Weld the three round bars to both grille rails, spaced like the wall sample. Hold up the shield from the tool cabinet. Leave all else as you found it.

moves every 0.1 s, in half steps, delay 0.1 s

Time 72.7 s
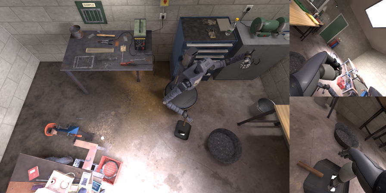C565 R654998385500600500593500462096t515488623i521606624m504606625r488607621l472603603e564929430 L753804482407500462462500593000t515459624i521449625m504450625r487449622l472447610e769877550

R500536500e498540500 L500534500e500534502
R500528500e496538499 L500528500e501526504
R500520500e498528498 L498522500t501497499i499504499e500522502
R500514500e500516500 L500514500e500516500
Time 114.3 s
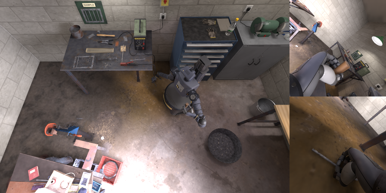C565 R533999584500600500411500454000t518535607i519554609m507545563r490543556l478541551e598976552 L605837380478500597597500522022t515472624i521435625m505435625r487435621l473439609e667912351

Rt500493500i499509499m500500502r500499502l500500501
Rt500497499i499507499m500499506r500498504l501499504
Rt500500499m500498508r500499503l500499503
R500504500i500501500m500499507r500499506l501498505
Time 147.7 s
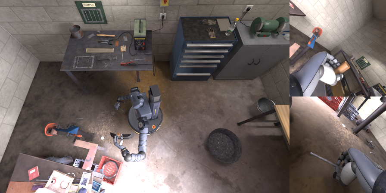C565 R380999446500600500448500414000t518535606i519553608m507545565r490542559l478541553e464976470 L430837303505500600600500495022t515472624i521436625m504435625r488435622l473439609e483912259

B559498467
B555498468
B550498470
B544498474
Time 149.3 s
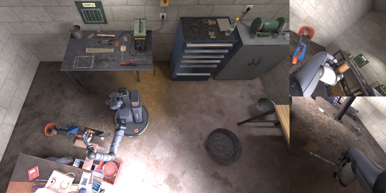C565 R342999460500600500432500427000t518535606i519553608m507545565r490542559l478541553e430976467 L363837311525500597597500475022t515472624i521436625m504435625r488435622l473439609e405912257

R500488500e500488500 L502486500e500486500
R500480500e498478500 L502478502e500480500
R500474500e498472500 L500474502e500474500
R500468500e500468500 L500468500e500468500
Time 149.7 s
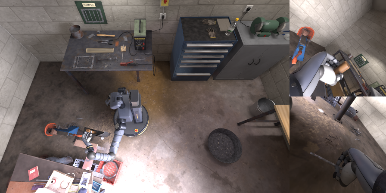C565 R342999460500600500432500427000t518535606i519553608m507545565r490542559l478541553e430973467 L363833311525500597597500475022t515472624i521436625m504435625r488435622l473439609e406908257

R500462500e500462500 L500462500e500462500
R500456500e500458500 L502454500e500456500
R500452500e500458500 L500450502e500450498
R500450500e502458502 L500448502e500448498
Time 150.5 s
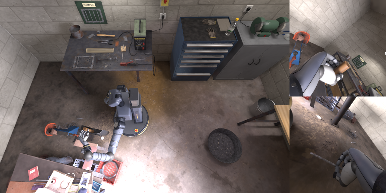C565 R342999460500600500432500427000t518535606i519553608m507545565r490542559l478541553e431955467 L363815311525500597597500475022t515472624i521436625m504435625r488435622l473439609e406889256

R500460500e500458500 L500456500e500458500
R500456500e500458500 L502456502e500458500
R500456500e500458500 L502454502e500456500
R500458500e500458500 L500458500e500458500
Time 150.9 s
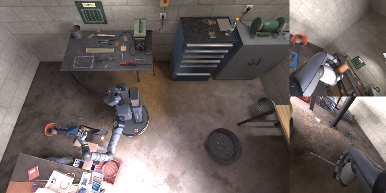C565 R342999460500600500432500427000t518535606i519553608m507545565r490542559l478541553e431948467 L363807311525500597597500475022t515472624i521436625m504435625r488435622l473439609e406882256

R500458500e500458500 L500456500e500458500
R500458500e498458500 L502458500e500458500
R500456500e500458500 L502454502e500456500
R500458500e500458500 L500456502e500458500
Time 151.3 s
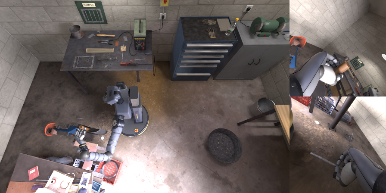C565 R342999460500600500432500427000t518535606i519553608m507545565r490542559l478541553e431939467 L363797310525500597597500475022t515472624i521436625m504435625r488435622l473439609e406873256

R500460500e500458500 L500458500t505463483m501511496e500458500
R500460500e498458500 L500460500e500460500
R500456500e500458500 L502456500e500456500
R500456502e500458500 L502456502e500456500
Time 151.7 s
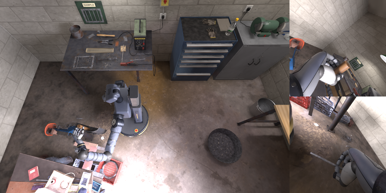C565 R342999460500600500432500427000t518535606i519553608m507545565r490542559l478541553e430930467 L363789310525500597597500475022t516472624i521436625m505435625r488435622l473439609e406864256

R500458502e500458500 L500456502e500458500
R500458500e500458500 L500456500e500456500
R500458500e500458500 L500456500e500458500
R500460500e500458500 L502458500e500460500
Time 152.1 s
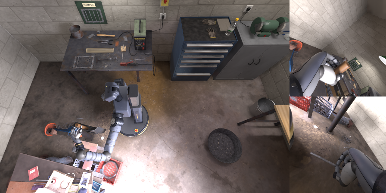C565 R342990460500600500432500427000t518535606i519553608m507545565r490542559l478541553e430920467 L363779310525500597597500475022t516472624i521436625m505435625r488435622l473439609e406855256

R500458500e500458500 L502456502e500458500
R500454500e500458500 L500454502e502454500
R500458500e500458500 L500456502e500458500
R500460500e500458500 L502458500e500458500
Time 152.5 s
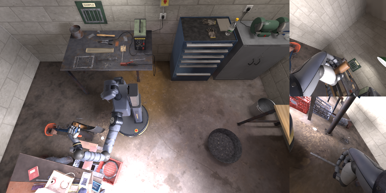C565 R342981460500600500432500427000t518535606i519553608m507545565r490542559l478541553e430911467 L363770311525500597597500475022t516472624i521436625m505435625r488435622l473439609e406845256

R500458500e500458500 L502458500e500458500
R500456500e500458500 L500456500e500456500
R500458500e500458500 L500458502e500458500
R500458500e500458500 L500456502e500458500
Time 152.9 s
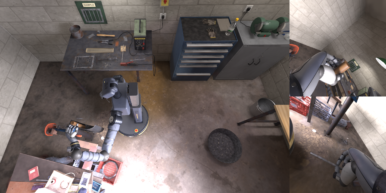C565 R342972460500600500432500427000t518535606i519553608m507545565r490542559l478541553e430902467 L363761310525500597597500475022t516472624i521436625m505435625r488435622l473439609e406836256

R500456500e500458500 L502456500e500456500
R500458500e500458500 L502456500e500458500
R502458500e500458500 L502456500e500456500
R500456500e500458500 L500454502e500456500
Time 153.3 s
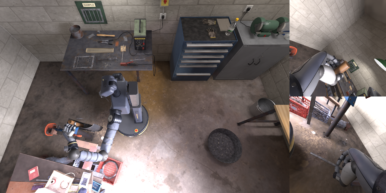C565 R342963460500600500432500427000t518535606i519553608m507545565r490542559l478541553e430893467 L363752310525500597597500475022t516472624i521436625m505435625r488435622l473439609e406827256

R500458502e500458500 L500456502e500456500
R500460500e500458500 L500458502e500460500
R500462500e498458498 L502462500e500464500
R500468500e496458499 L502468500e500470502
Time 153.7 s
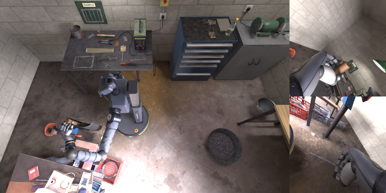C565 R342954460500600500432500427000t518535606i519553608m507545565r490542559l478541553e430884467 L363743311525500597597500475022t516472624i521436625m505435625r488435622l473439609e405818256

R500476500e498468498 L500476500e500476502
R500482500e500480500 L500482502e500484500
R500488500e500490500 L500486502
hold
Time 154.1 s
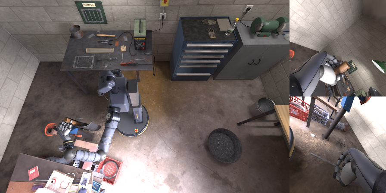C565 R342949460500600500432500427000t518535606i519553608m507545565r490542559l478541553e430877467 L363738310525500597597500475022t516472624i521436625m505435625r488435622l473439609e405813257

L502496500
hold
hold
hold
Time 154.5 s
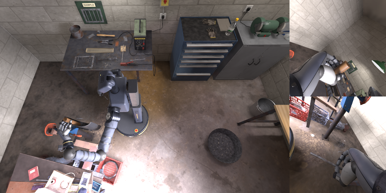C565 R342948460500600500432500427000t518535606i519553608m507545565r490542559l478541553e430876467 L363737310525500597597500475022t516472624i521436625m505435625r488435622l473439609e405812257

R502494502 L500492502
R500482502e500484500 L500480502e500482500
R500466502e500466500 L502466500e500466500
R500452500e500456500 L502452500e502454500
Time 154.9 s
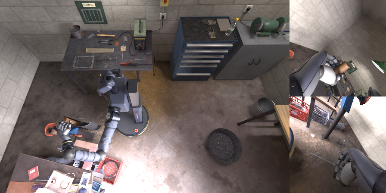C565 R342945460500600500432500427000t518535606i519553608m507545565r490542559l478541553e430873467 L363734311525500597597500475022t516472624i521436625m505435625r488435622l473439609e405808257

R502446500e504456501 L502444502e502444498
R500448500e502458502 L502446502e502446498
R500458500e500460502 L500456502e500456500
R500460500e498460500 L500460500e500460500
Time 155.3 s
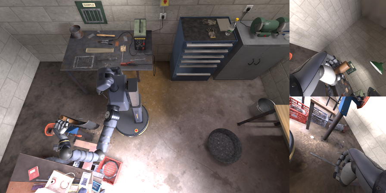C565 R342936460500600500432500427000t518535606i519553608m507545565r490542559l478541553e431866467 L363724311525501597597500475022t516472624i521436625m505435625r488435622l473439609e406800256

R500460500e498458500 L500460500e500460500
R500458500e498458500 L502456500e500458500
R500462500e498458498 L502460502e500462500
R500474500e495464497 L502474502e498474502
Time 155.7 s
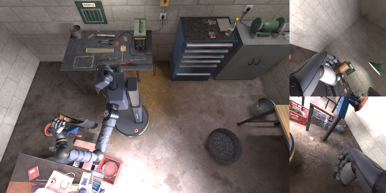C565 R342927460500600500432500427000t518535606i519553608m507545565r490542559l478541553e430857467 L363716310525500597597500475022t516472624i521436625m505435625r488436622l473439609e406791256

L500490502t504463483m500510497
R500498500
hold
hold
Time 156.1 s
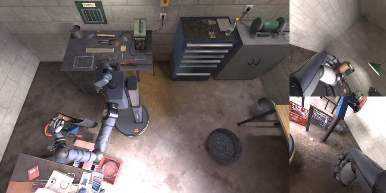C565 R342924460500600500432500427000t518535606i519553608m507545565r490542559l478541553e430852467 L363713311525500597597500475022t516472624i521435625m505435626r488435622l473439609e405788257

hold
R500498500
R493492497
R476480492500498500500
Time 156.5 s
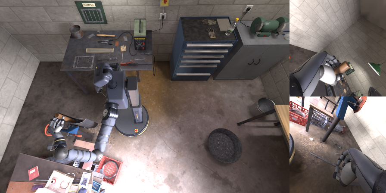C565 R342924460500600500432500427000t518535606i519553608m507545565r490542559l478541553e430852467 L363713311525500597597500475022t516472624i521435625m504435626r488435622l473439609e405788257

R457462484500496500500e470498513
R440444479500494500500e455496521
R429428473500494500500e443494523
R421414464500492500500e431490525
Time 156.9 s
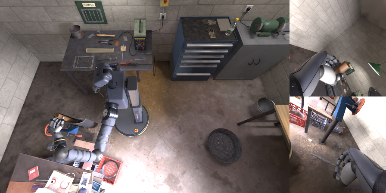C565 R334916457500600500434500425000t518535606i519553608m507545565r490542559l478541553e424852469 L363713311525500597597500475022t516472624i521435625m504435626r488436622l473439609e405788257

R419400460500490500500e420482531
R421388458498488500500e412474532
R424378455498486500500e406466533
R434372454500484500500e404458533
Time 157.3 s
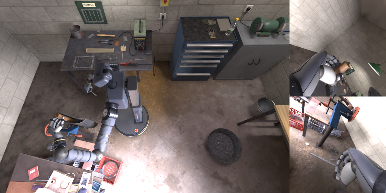C565 R314892447500600500441500419000t518535606i519553608m507545565r490542559l478541553e402846477 L363713311525500597597500475022t516472624i521435625m504435626r488436622l473439609e405788257

R444366454500484500500e406450533
R456362454498482500500e410442530
R467360457498482500500e413436528
R482362460500482500500e419430529
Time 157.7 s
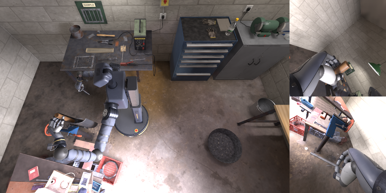C565 R304867438500600500450500413000t518535606i519553608m507545565r490542559l478541553e387838482 L363713311525500597597500475022t516472624i521435625m504435626r488435622l473439609e405788257

R495364466500482500500e430426529
R508366472498482498500e442424529
R521372481498484498500e452424532
R533382489500486500500e467424537
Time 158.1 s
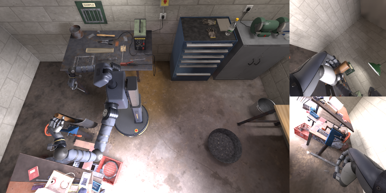C565 R303834430500600500464500407000t518535606i519553608m507545565r490542559l478541553e369818490 L363713310525500597597500475022t516472624i521435625m504435626r488436622l473439609e405788257

R540394498500490500500e480428542
R545408505e493434544
R542428512498498498500e502444542
R534450513e507458533 Lt503463483m501511495
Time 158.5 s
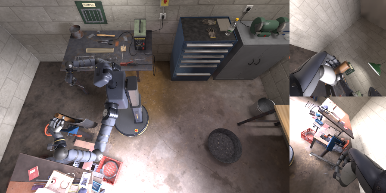C565 R310815430500600501469501405000t518535606i519553608m507545565r490542559l478541553e366806497 L363713310525500597597500475022t516472624i521435625m504435626r488436622l473439609e405788257

R524470510e508472523
R513484504e506486513
R502494502
R500498500 Lm500510496
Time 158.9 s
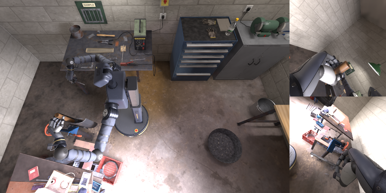C565 R316807432500600500470500405000t518535606i519553608m507545565r490542559l478541553e368800503 L363713311525500597597500475022t516472624i521436625m505435625r488435622l473439609e405788257

hold
hold
B501500500
B505500498
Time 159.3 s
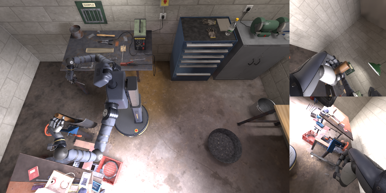C565 R316807432500600500470500405000t518535606i519553608m507545565r490542559l478541553e368800503 L363713311525500597597500475022t516472624i521436625m505435625r488435622l473439609e405788257

B513500494
B523500489
B533500484
B541499480
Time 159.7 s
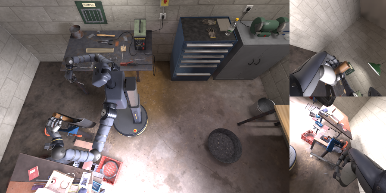C565 R310806434500600500467500405000t518535606i519553608m507545565r490542559l478541553e362800505 L355712312527500596596500473022t516472624i521436625m505435625r488436622l473439609e392788258

R496502503 B548499477
R499500504 B554499475
B559499473
B564498469
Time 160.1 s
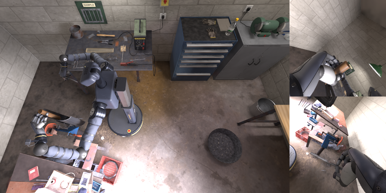C565 R294807442500600500462500408000t518535606i519553608m507545565r490542559l478541553e352800509 L331713317533500595595500467022t516472624i521436625m505435625r488435622l473439609e369788260

B567498467
B569498467
B569498468
B569498467
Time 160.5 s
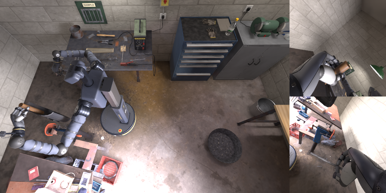C565 R267807459500600500452500412000t518535606i519553608m507545565r490542559l478541553e331800520 L290713330543500590590500457022t515472624i521436625m505435625r488435622l473439609e317788271

B567498468
B564498470
B559498472
B553498475
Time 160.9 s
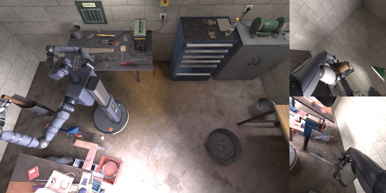C565 R248807473500600500445500417000t518535606i519553608m507545565r490542559l478541553e318800527 L260713344550500586586500450022t515472624i521436625m505435625r488435622l473439609e287788280

B546499479
B539499483
L508496497 B531499486
R504498497 Lt505463483 B523499489
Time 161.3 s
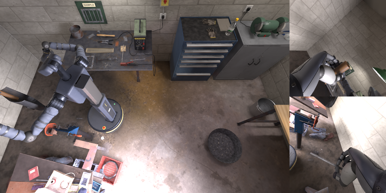C565 R234807486500600500439500421000t518535606i519553608m507545565r490542559l478541553e307800535 L237713356556500583583500444022t515472624i521436625m505435625r488435622l473439609e259788291

B514500495
B505500498
B500500495
B500500487
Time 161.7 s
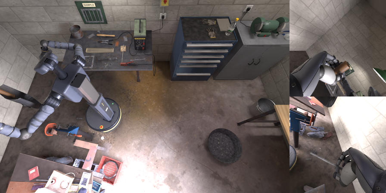C565 R228807491501600500437500422000t518535606i519553608m507545565r490542559l478541553e303800538 L229713361558500582582500442022t515472624i521436625m505435625r488435622l473439609e250788295

B501500477
B502500470
R499502506 B503500463
L501498504 B504499457
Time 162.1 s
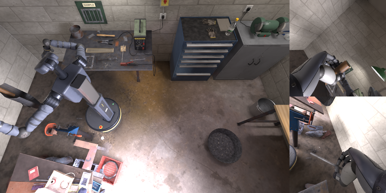C565 R235807498500600500432500427000t518535606i519553608m507545565r490542559l478541553e314800540 L226713368563500577577500437022t516472624i521436625m505435625r488436621l473439609e240788303

B504499451
B504499445
R502498502 B504499439
B505499434
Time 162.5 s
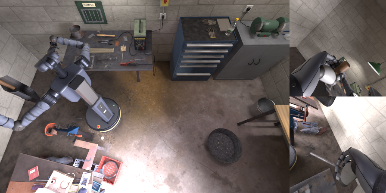C565 R246807511500600500423500436000t518535606i519553608m507545565r490542559l478541553e329800542 L220713383573500568568500427022t516472624i521435625m505435625r488436622l473439609e227788315

B506499430
B506499426
R502500500 L502498502 B506499423
B506499420
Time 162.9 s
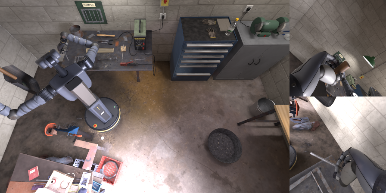C565 R271807530500600500410500457000t518535606i519553608m507545565r490542559l478541553e362800540 L215713412587500549549500413022t516472624i521436625m505435625r488436622l473439609e203788348

B506499418
B506499417
B506499417
B506499417
